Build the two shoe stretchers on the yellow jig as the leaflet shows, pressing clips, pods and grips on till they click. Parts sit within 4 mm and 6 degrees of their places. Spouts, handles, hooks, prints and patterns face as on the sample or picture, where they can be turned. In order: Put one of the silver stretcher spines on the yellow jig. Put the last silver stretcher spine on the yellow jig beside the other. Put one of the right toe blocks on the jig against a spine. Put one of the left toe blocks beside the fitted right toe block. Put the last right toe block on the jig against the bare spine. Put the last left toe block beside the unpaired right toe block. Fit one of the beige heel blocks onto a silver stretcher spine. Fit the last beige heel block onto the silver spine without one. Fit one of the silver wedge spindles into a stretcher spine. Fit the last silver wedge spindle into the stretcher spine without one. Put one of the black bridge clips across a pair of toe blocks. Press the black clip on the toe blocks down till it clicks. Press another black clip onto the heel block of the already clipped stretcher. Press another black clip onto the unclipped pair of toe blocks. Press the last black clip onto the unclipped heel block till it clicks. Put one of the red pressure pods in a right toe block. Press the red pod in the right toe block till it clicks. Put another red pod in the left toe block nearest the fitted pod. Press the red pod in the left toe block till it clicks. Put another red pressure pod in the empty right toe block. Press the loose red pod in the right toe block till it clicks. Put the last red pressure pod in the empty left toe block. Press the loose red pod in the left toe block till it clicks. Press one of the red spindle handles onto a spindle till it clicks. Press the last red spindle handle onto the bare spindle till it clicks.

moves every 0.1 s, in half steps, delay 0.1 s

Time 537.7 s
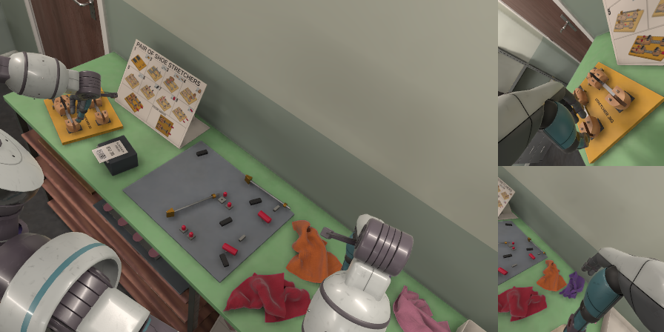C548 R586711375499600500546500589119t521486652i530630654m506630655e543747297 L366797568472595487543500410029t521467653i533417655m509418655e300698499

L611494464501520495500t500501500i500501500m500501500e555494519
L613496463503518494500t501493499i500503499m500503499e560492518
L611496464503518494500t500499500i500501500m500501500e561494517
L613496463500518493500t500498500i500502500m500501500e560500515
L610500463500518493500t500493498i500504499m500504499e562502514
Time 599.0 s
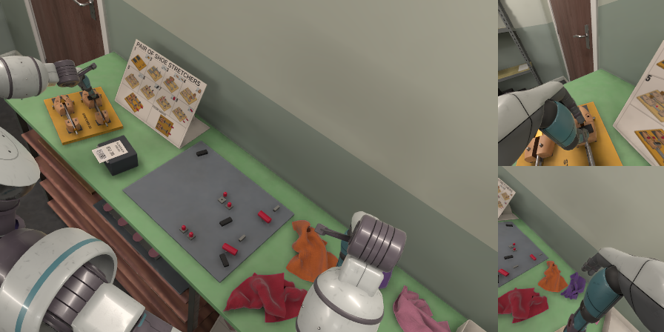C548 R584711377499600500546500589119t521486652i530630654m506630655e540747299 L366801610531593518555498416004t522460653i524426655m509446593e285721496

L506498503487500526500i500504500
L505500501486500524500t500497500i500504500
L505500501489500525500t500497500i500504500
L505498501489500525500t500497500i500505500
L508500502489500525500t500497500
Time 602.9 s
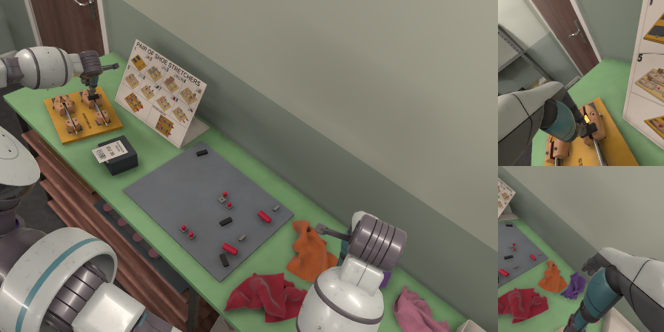C548 R584711377499600500546500589119t521486652i530630654m506630655e540747299 L367799611498600502555503417000t519449653i525436655m509445581e305716505

L500504500t502499499i501501500m500499497
Lt501500499i500501500m500500501
Lt501498499m500500504
Li500502499m500501505
Lt501499499i500498500m500501504
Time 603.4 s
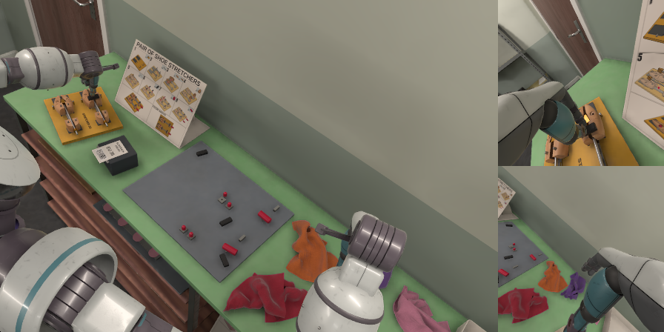C548 R584711377499600500546500589119t521486652i530630654m506630655e540747299 L367800611498600502555503417000t520451653i526436655m509445581e305716505

Lt501511502i500487503m500502515
Lt499533504i500461505m498489546
Lt500545502i505444501m499455565
Lt502548498i507450497m500426555
Lt502534495i507471495m502434527
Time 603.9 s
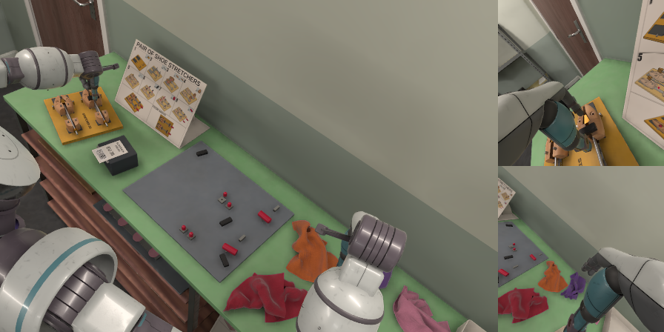C548 R584711377499600500546500589119t521486652i530630654m506630655e540747299 L367800611498600502555503417058t519487656i528393659m506424640e305716505

Lt501521496i504484496
L500500500m501487500
Lt500503499
hold
L500494500t501496501i500505501m500505500
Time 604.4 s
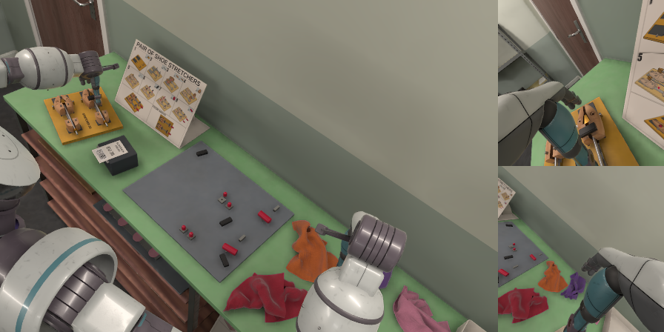C548 R584711377499600500546500589119t521486652i530630654m506630655e540747299 L367800611498600502555503417119t521514652i534370653m509370655e305716505

L500482500t500493501i500509501m500508499
L500462500t500490502i500512501m500511500
L500446500500502500500t500490501i500511500m500511500
L500430500t500489500i500510500m500511500
L502414499t500489500i500510500m500511500
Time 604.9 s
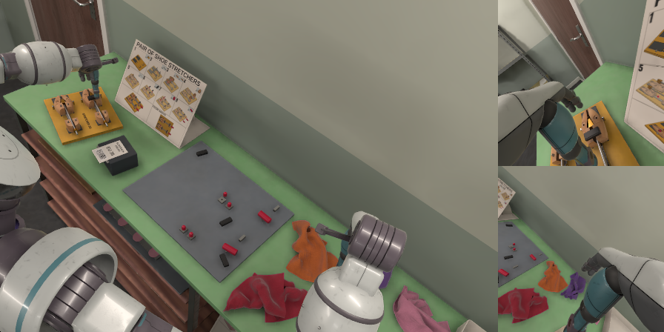C548 R584711377499600500546500589119t521486652i530630654m506630655e540747299 L367791611498600503555503416099t521503654i533384655m509383655e304713505

L509402492t500490500i500511500m500511500e492454498
L526396485497502499500t500490500i500511500m500511500
L547408470t500489500i500511500m500511500
L570430457498502501500t500490500i500511500m500511500
L587458444500502500500t500490500i500511500m500512500
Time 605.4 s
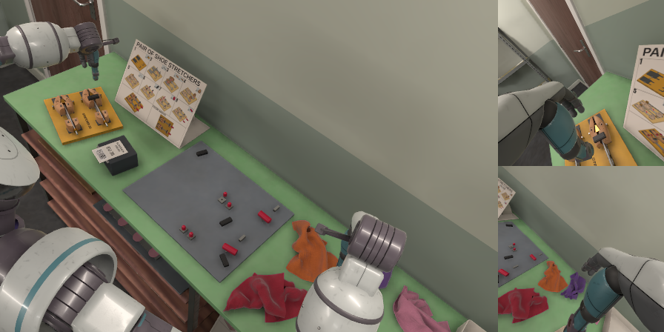C548 R584711377499600500546500589119t521486652i530630654m506630655e540747299 L373768606498600502554502416066t521487653i533401655m509400655e302703504

L597476440t500491500i500511500m500512500
L598494437497502499500t500491500i500511500m500512500
L600502436t500490500i500506500m500505500
L599506439498502501500t500490500i500505500m500505500e551494512
L602508440498504501500t500499499i500503499e562494514
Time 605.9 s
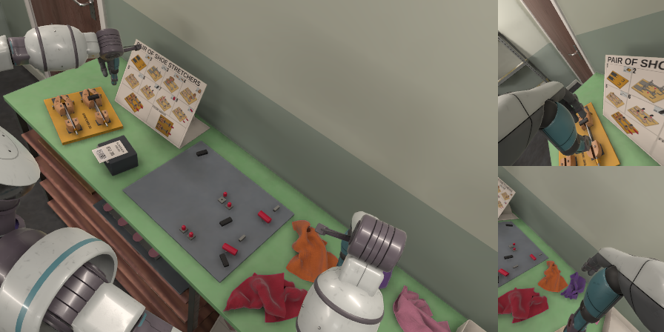C548 R584711377499600500546500589119t521486652i530630654m506630655e540747299 L397764591499600502553502415037t521473653i533415655m509415655e311701507

L604508443t501492498i500507498m500507498e565496512
L603508446t500499500i500501500m500501500
L605506450499502498500t500498500m500501500
L605510450t500492499i500503500m500503499
L607510453t500499500i500499500m500499500
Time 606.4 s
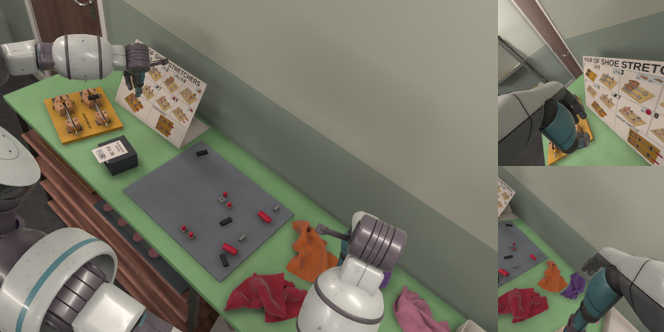C548 R584711377499600500546500589119t521486652i530630654m506630655e540747299 L423765577499600502551502414028t522467653i533419655m509419654e328700510

L607508457498502501500
L610506458
L609506461499502498500
L610508463499502498500
L610510465499504498500
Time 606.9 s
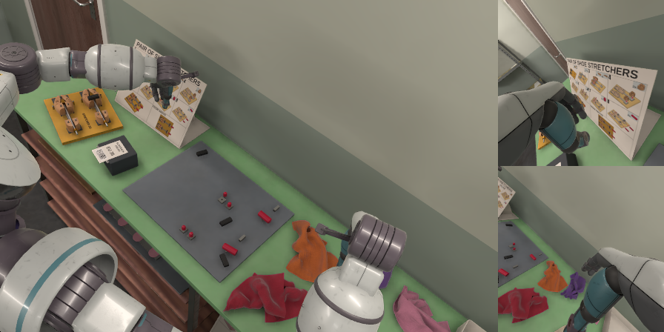C548 R584711377499600500546500589119t521486652i530630654m506630655e540747299 L448767566499600501550501413027t522466653i533418654m509418654e351702510

L611516464
L610522465
L606536467502502499500
L598550470
L581572475500502500500
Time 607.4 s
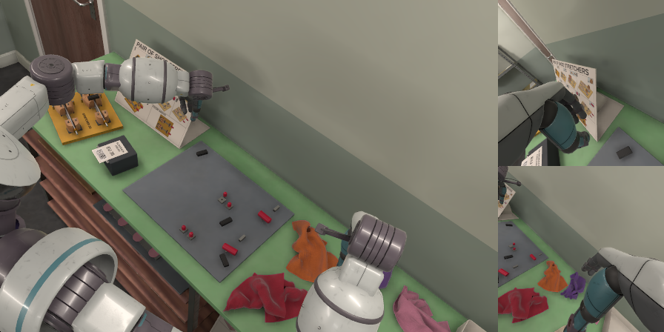C548 R584711377499600500546500589119t521486652i530630654m506630655e540747299 L478773557499600500548500412028t522466653i533418654m509418654e378705505

L557590483500502500500
L534602491
L514606496501502497500
L504596500501504497500
L498582501
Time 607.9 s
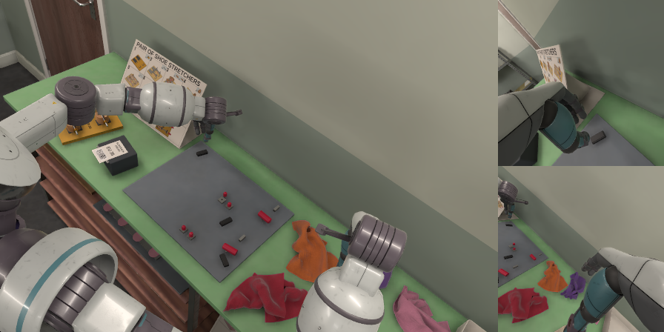C548 R584711377499600500546500589119t521486652i530630654m506630655e540747299 L490797553499600499546500411028t522466653i533418654m509418654e393718498

L500562500
L499548498
L502528499
L500514500
hold
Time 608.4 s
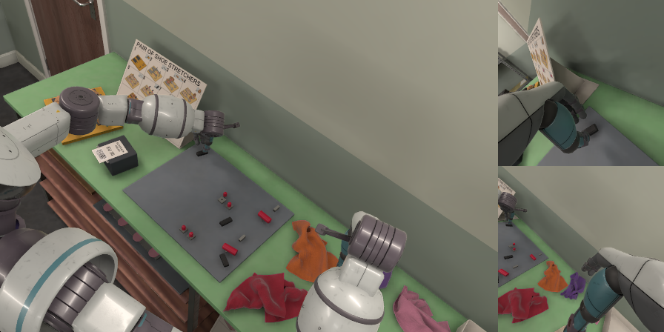C548 R584711377499600500546500589119t521486652i530630654m506630655e540747299 L490810553500600500545500411028t522466653i533418654m509418654e395726496

hold
hold
hold
L500498500
hold
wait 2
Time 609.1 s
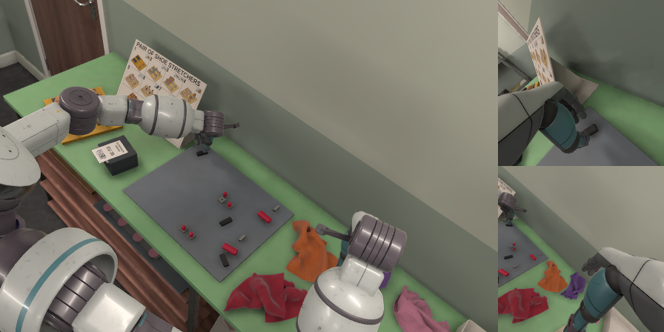C548 R584711377499600500546500589119t521486652i530630654m506630655e540747299 L490809553500600500545500411028t522466653i533418654m509418654e395726496

L500508500
L500518500
L500528500
L498530501
L498528501
L500524500
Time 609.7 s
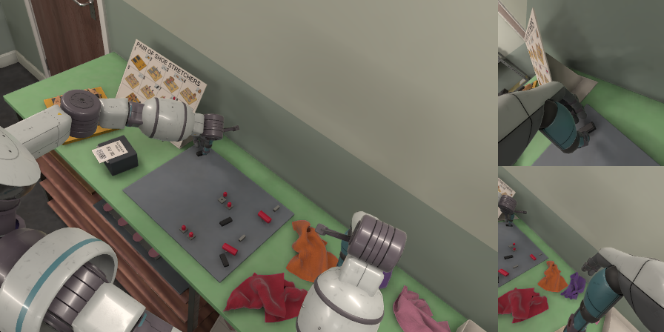C548 R584711377499600500546500589119t521486652i530630654m506630655e540747299 L490814553500600500545500411028t522466653i533418654m509418654e395729496

L500520500
L500516500
L500510500
L502506499
hold
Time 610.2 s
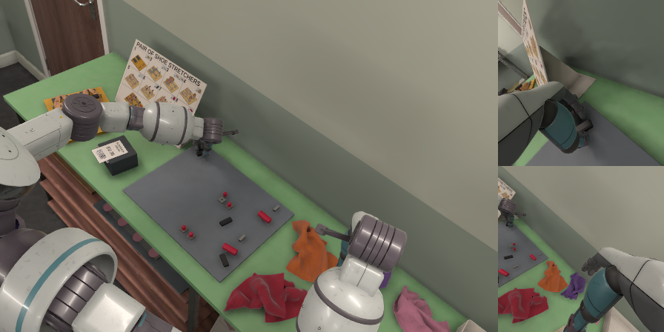C548 R584711377499600500546500589119t521486652i530630654m506630655e540747299 L489818554500600500545500411028t521466653i533418654m509418654e396731495

Li500501500m500501500
Lt500496500i500504500m500504500
hold
Li500504500m500504500
Lt500496500i500504500m500504500
Lt500496500i500504500m500504500
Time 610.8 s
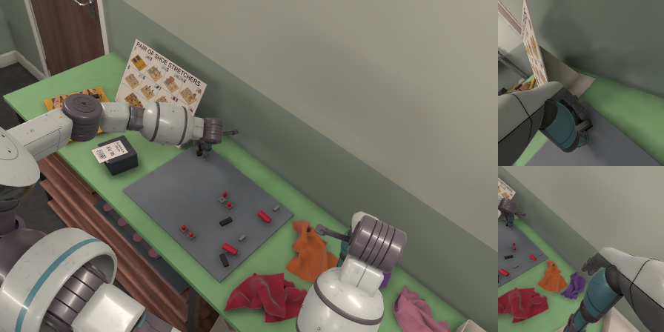C548 R584711377499600500546500589119t521486652i530630654m506630655e540747299 L490818553500600500545500411022t521465653i533422654m509422654e396731495

Li500505500m500504500
Lt500495500i500505500m500504500
Lt501494500i500505500m500504500
Li500505500m500504500
Lt501492498i500503499m500502499
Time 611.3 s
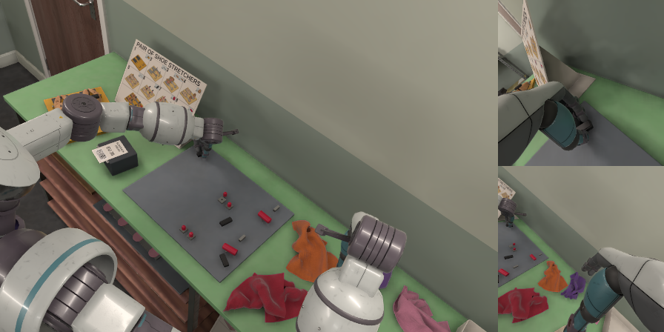C548 R584711377499600500546500589119t521486652i530630654m506630655e540747299 L490818553501600499545499411015t521463654i534427655m509428654e396731495

Lt502479493i498508496m500508496
Lt504466487i497514494m499513493
Lt505463485i497516493m499515492
Li497517493m498516492
L498500501501500502500
L498492501
L498480501
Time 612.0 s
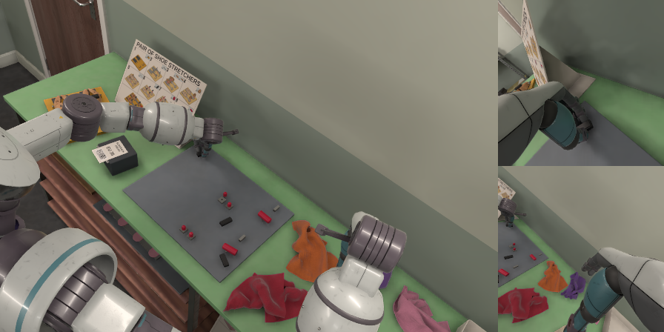C548 R584711377499600500546500589119t521486652i530630654m506630655e540747299 L490818553500600500545500411010t521460653i533429654m508429654e396731495

L500468500
L500460500
L500462500
L500474500
L500490500
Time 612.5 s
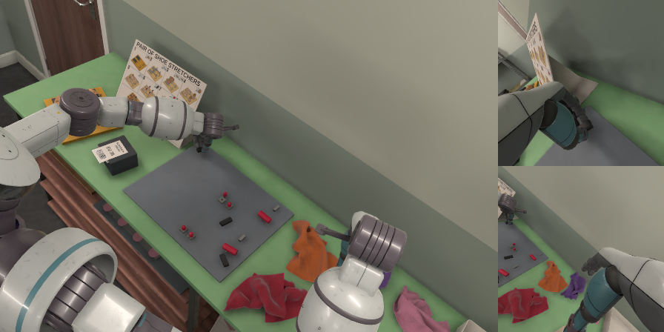C548 R584711377499600500546500589119t521486652i530630654m506630655e540747299 L489812553500600500545500411010t521460653i533429654m508429654e395726496

hold
hold
hold
L500488500
L500474500t504465486
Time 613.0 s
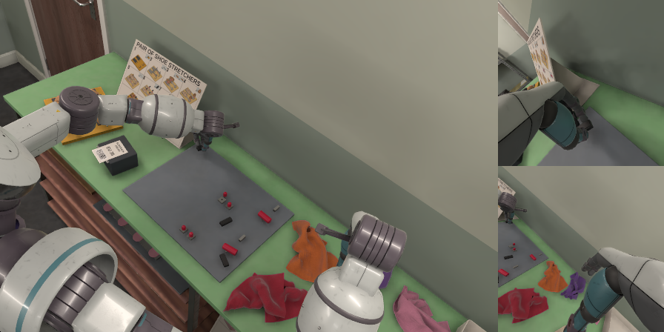C548 R584711377499600500546500589119t521486652i530630654m506630655e540747299 L489809553500600500545500411010t521459653i533429654m508429654e394726496

L500454500
L494444497
L475434494
L450438490
L421452484499498503500
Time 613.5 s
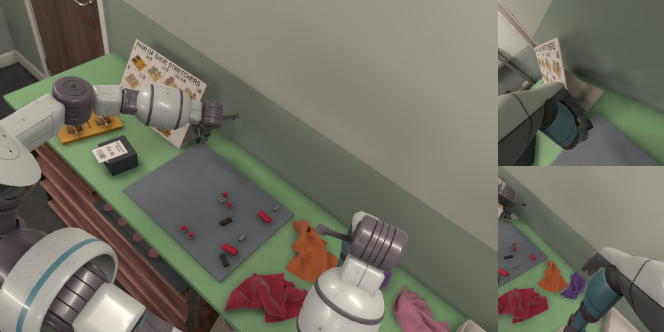C548 R584711377499600500546500589119t521486652i530630654m506630655e540747299 L486796552500600500545500411010t521459653i533429654m508429654e390719499

L398470481499498503500
L387486486
L385492494e380494529
L386494507498498501500
L387494521
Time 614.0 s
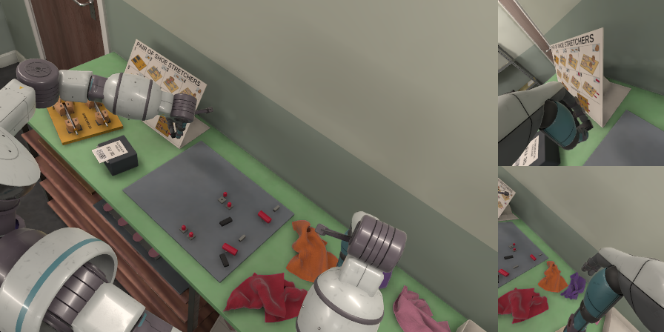C548 R584711377499600500546500589119t521486652i530630654m506630655e540747299 L461790549499600501546501411010t521459653i533429654m508429654e364713508

L389492533499498503500
L392494538
L393492543
L395492546t503466486
L398490551
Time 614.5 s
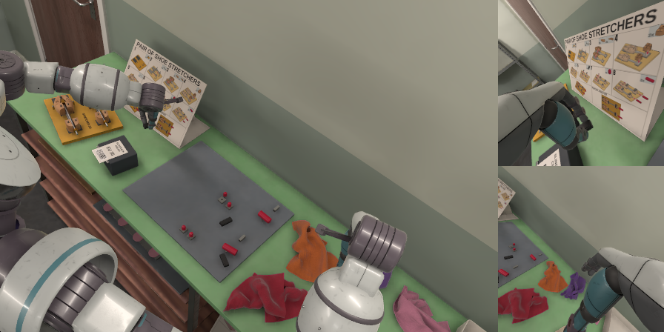C548 R584711377499600500546500589119t521486652i530630654m506630655e540747299 L433788558498600501547502412010t521459653i533429654m508429654e338710511

L401492552501498502500
L400492555
L401492556
L401492556
L401496556503498501500
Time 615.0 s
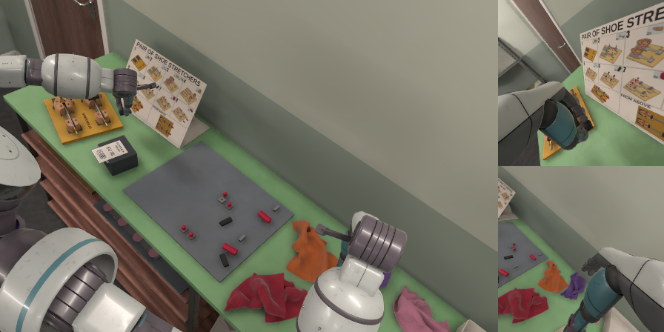C548 R584711377499600500546500589119t521486652i530630654m506630655e540747299 L408786572498600501548502412010t520459653i533429654m508429654e317709508

L401504556e436494482
L403512555
L415528548
L432546538
L460556523
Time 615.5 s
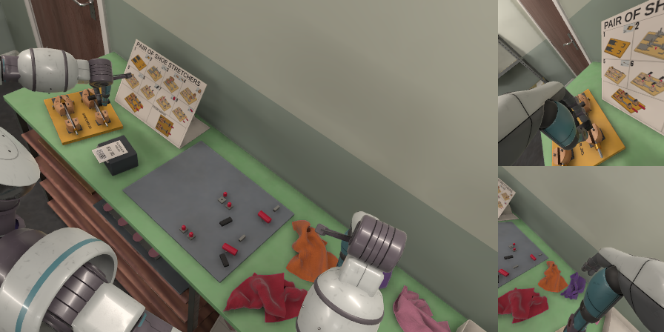C548 R584711377499600500546500589119t521486652i530630654m506630655e540747299 L384789586497600502548503413010t520459653i533429654m508429654e302709504

L484558512
L497552502
L500536500
L499518498
hold
